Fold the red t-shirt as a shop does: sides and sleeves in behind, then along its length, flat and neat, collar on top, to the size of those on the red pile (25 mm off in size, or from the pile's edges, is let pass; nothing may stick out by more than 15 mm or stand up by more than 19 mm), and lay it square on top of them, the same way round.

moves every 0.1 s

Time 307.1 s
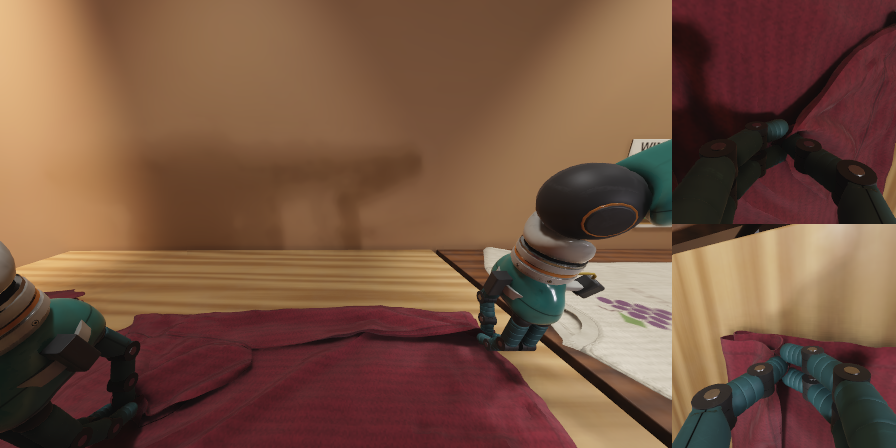C514 R558562321500593537500537407000t500494646i512505648m488505647e616478262 L440562294500593537500463593000t500507646i512495648m488496647e374484249 E500514

R501495498 L499488513498500500500
R500494497 L499486516497500500500
R500493496 L499484519497500500500
R501493496 L499484522497500500500
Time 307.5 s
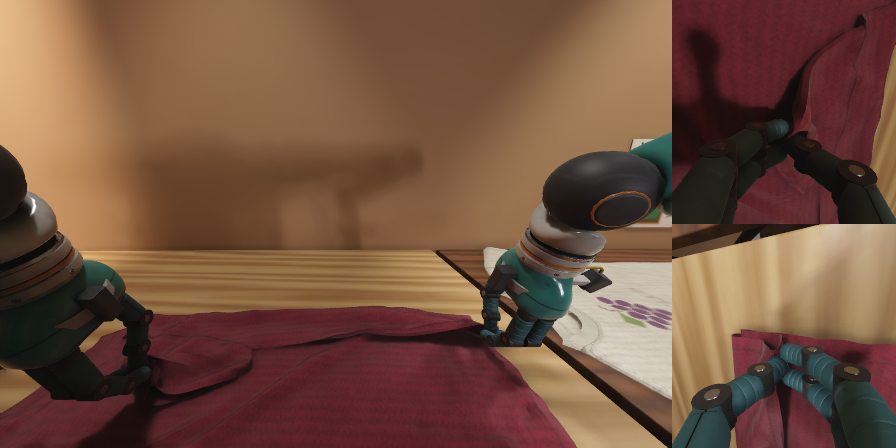C514 R558560320500593537500537407000t500494646i512505648m488505647e617477261 L439556301500594534500466594000t500507646i512495648m488496647e375480251 E500514

R501494496 L498485523496500500500
R501495495 L498485524495500500500
R501496495 L499485524495500500500e509490512
R501496495 L499486524496500500500
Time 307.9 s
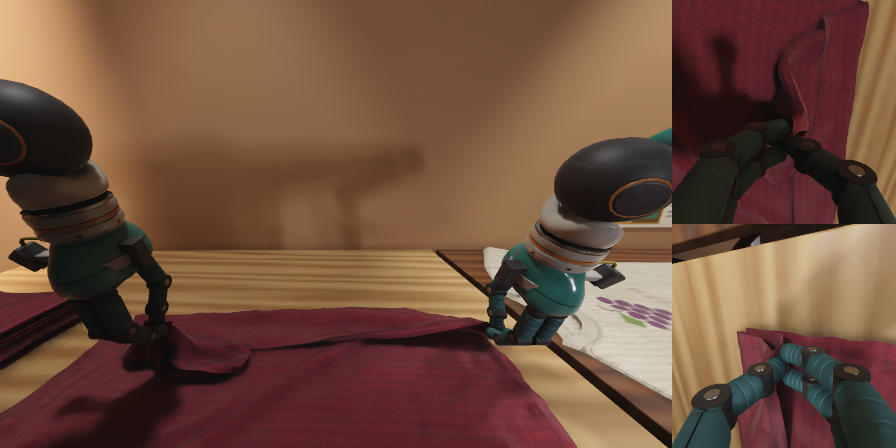C514 R559557318500593537500537407000t500494646i512505648m488505647e618475260 L438550311500596527500473596000t500507646i512495648m488496647e378476255 E500514

R501496494 L499488525495501501500
R502496493 L498489524495500501500
R502499491501500500500 L500495513497500500500
R502501490 L500503500500500500500
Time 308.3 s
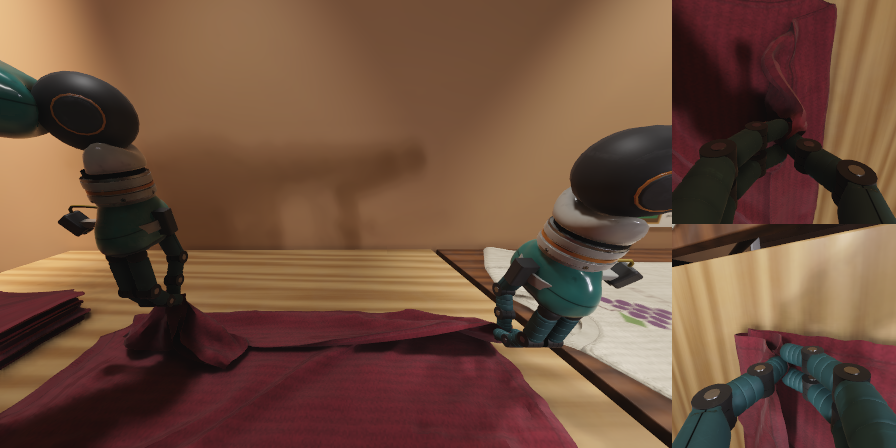C514 R560556315500593538500538407000t500494646i512505648m488505647e620474258 L438545320500598521500479598000t500507646i512495648m488496647e382474260 E500514

R501503491501500500500 L501511488503500500500
R501505493 L501515481504500500500
R500506494 L501517478505500500500
R500506496501500500500 L501518478505500500500
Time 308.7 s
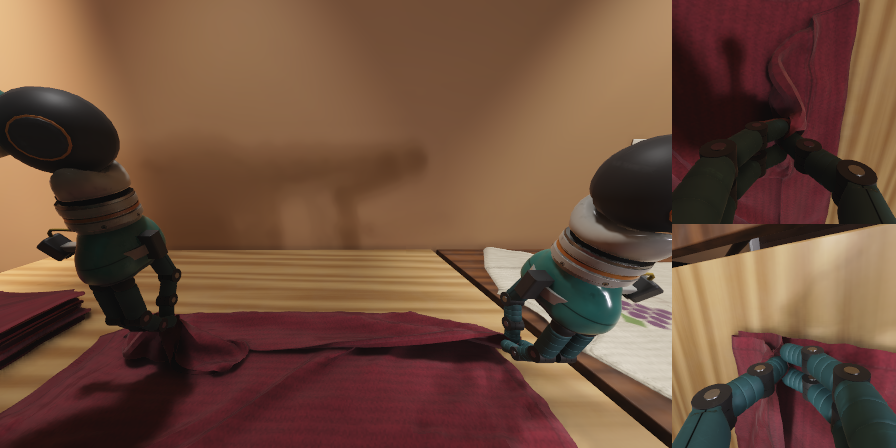C514 R560558312500592539500539408000t500494646i512505648m488505647e621475256 L438551313500597526500474597000t500507646i512495648m488496647e379477257 E500514

R500507496 L502518477505500500500
R500507496501500500500 L503517478505500499500
R500506496e499501500 L503515480505500499500
R500506497 L502514482504500500500
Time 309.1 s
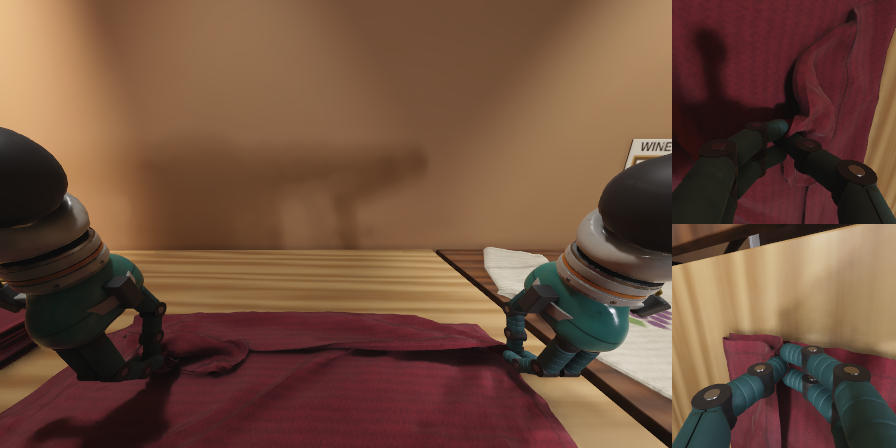C514 R560561310500592540500540408000t500494646i512505648m488505647e622477256 L439559304500594533500467594000t500507646i512495648m488496647e376481253 E500514

R500505498501500500500 L502512485504500500500
R501506498 L502511489503500500500
L501505494e500501500
hold
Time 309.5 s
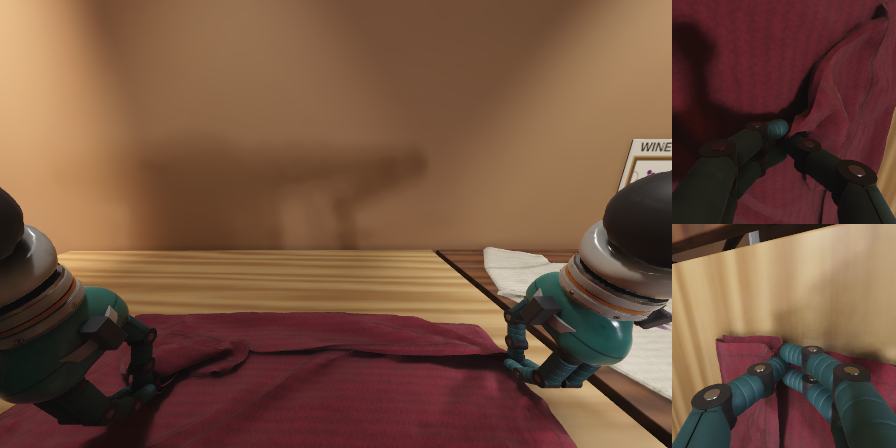C514 R560563309500591541500541409000t500494646i512505648m488505647e622478256 L440563299500593537500463593000t500507646i512495648m488496647e375484251 E500514

hold
hold
hold
L499498498
L498495495
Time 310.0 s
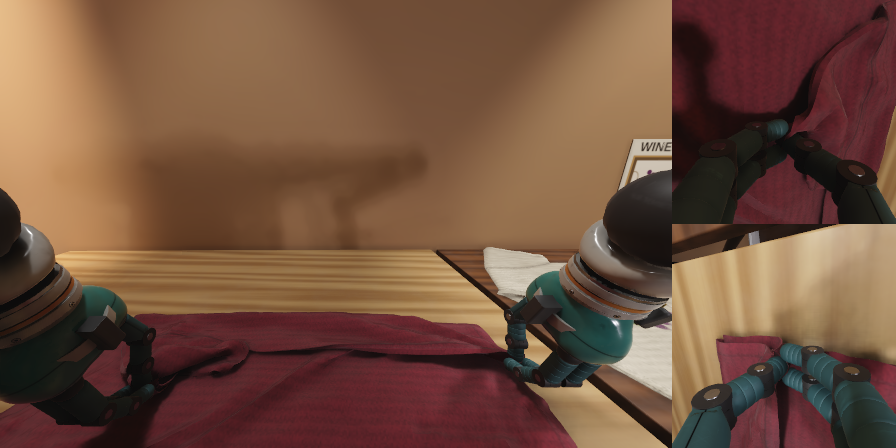C514 R560563309500591541500541409000t500494646i512505648m488505647e622478256 L440562299500593537501463593000t500507646i512495648m488496647e375483251 E500514

L497494492
L496494490
L494497488
L492500487
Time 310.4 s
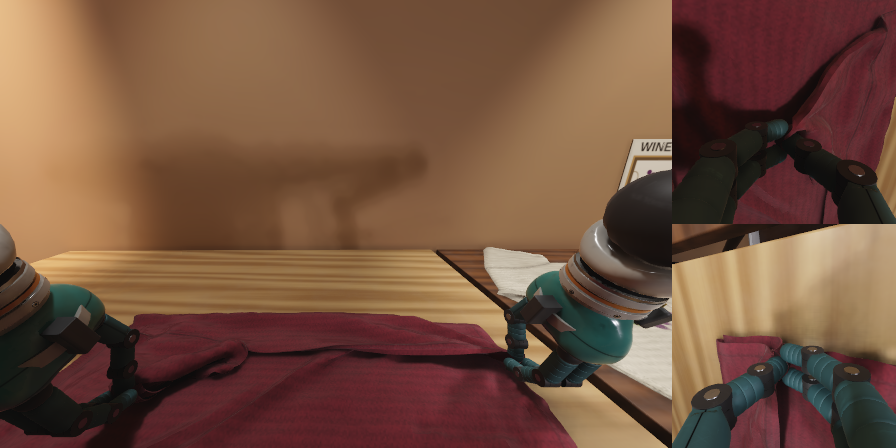C514 R560563309500591541500541409000t500494646i512505648m488505647e622478256 L438560294500593537500463593000t500507646i512495648m488496647e373481248 E500514

L492504489
L492506492
L493507494
L495506496
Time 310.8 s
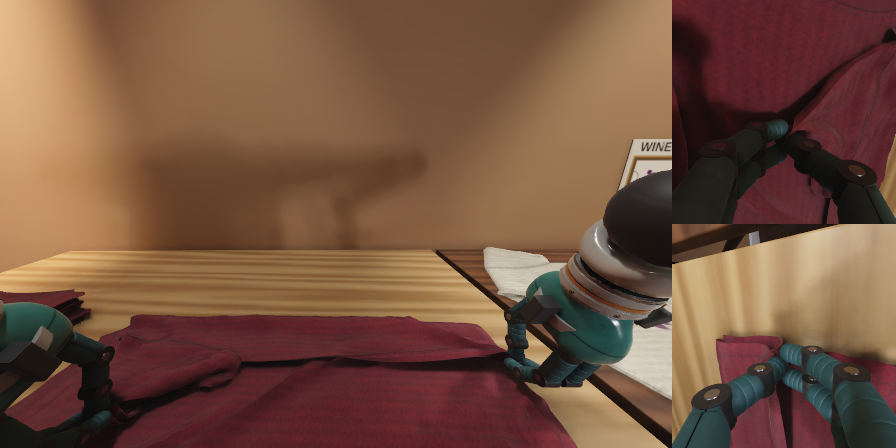C514 R560563309500591541500541409000t500494646i512505648m488505647e622478256 L435562291500593537500463593000t500507646i512495648m488496647e370481244 E500514

L497504498
hold
hold
hold
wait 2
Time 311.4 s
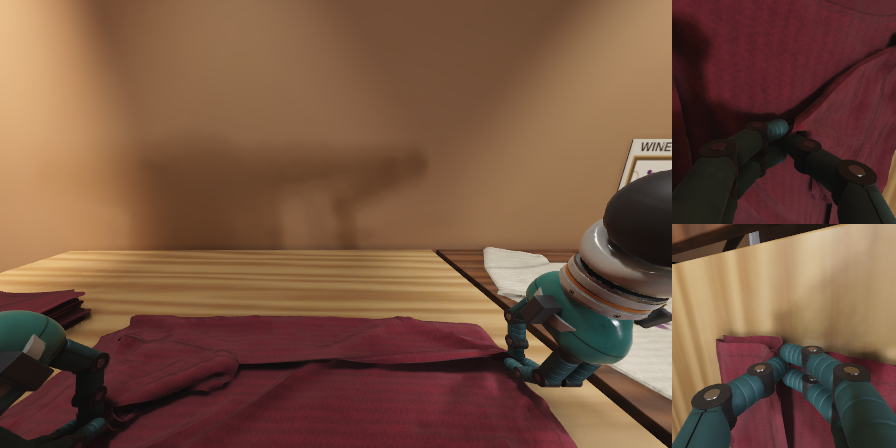C514 R560563309500591541500541409000t500494646i512505648m488505647e622478256 L434563290500593537500463593000t500507646i512495648m488496647e370481243 E500514

R500501500498500500500 L500500500498500500500
R500502501495500500500 L500500501496500500500
R500502501492500500500 L500501501494500500500
R500502501491500500500 L500502501492500500500
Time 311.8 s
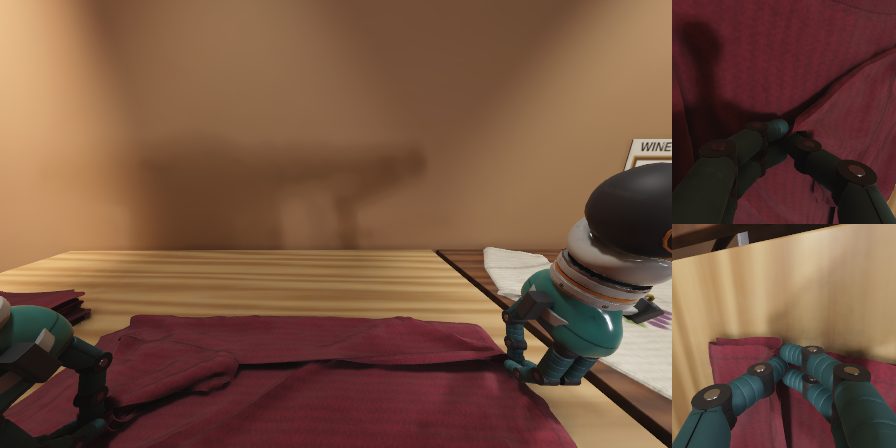C514 R560563309500595533500533405000t500494646i512505648m488505647e621477257 L434564290500595531500469595000t500507646i512495648m488496647e370480244 E500514

R499502501490500500500 L500502501491500500500
R499502501489500500500 L500502501490500500500
R500502501490500500500 L500502501490500500500
R500502501491500500500 L500501502492500500500
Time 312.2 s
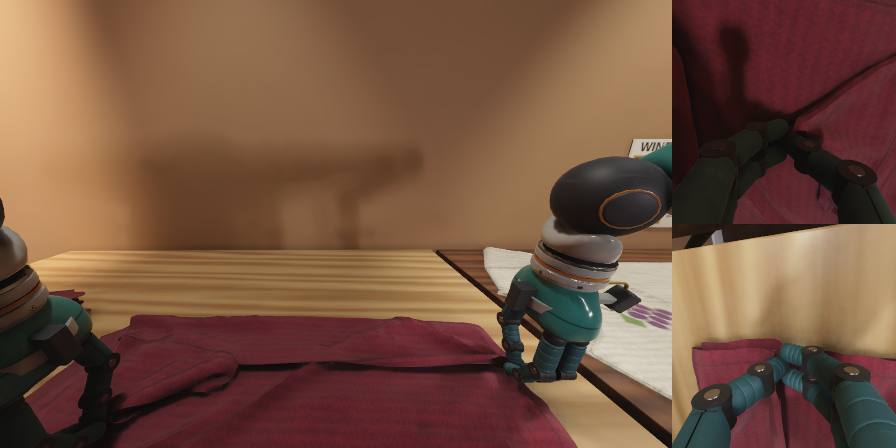C514 R560565310500598518500518402000t500494646i512505648m488505647e618477260 L434565290500599517500483599000t500507646i512495648m488496647e372480248 E500514

R500502501492500500500 L500501501493500500500
R500502501494500501500e494498505 L501501500494500500500
R499501500497500501500 Lm500521488
R500500500499500500500
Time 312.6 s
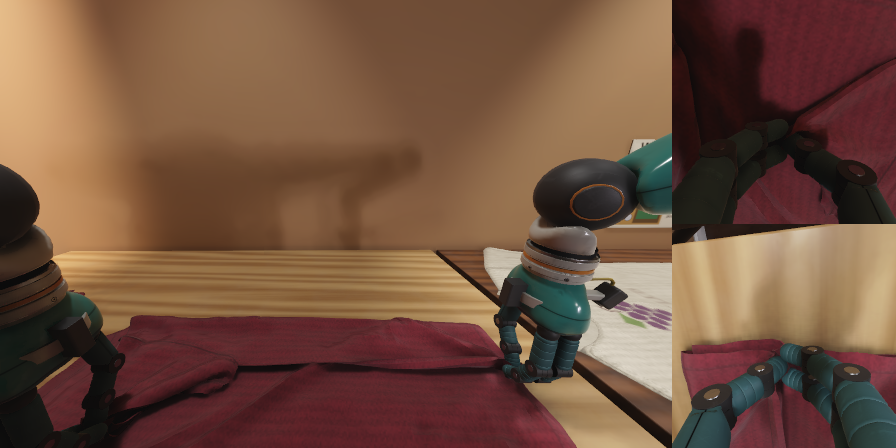C514 R560565310500599511500511401000t500494646i512505648m488505647e615477262 L434565290500599510500490599000t500507646i512495648m488496647e374480250 E500514

hold
hold
hold
R500499499498500500500t500528482 L499500500498500500500i500525486
R500499498496500500500t500521487i500483490m500484491 L499500498496500500500t500478486i500518489m500514491
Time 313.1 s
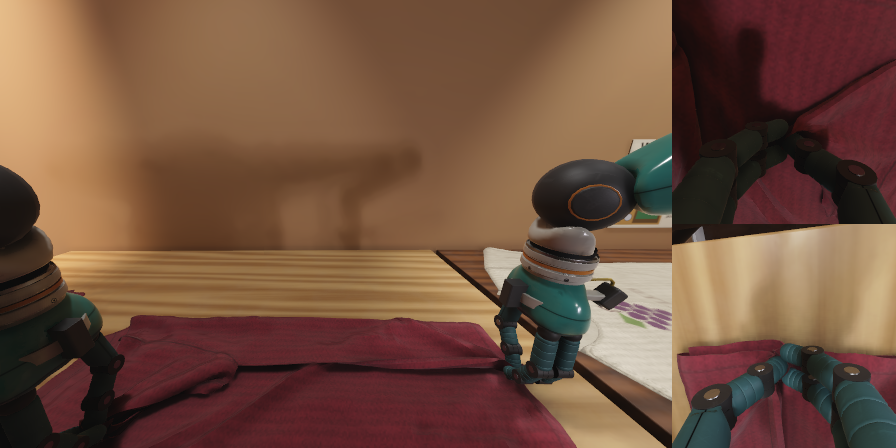C514 R560565309500600509500509400000t500494646i512505648m488505647e615477263 L434565290500600509500491600000t500507646i512495648m488496647e374480250 E500514

R499500498496500500500t500501496i500500497m500501497 L500500497495500500500t500498495i500500496m500498497
R500500497496500500500t500484499i500516499m500516499 L500500498495500501500t500515499i500484498m500483500e503497505
R500499497495500500500t500480500i500519500m500519500 L500499498496500501500t500519500i500481499m500480501
R500499498495500500500t500479501i500520500m500520500 L501499497496500500500t500521501i500480500m500480501
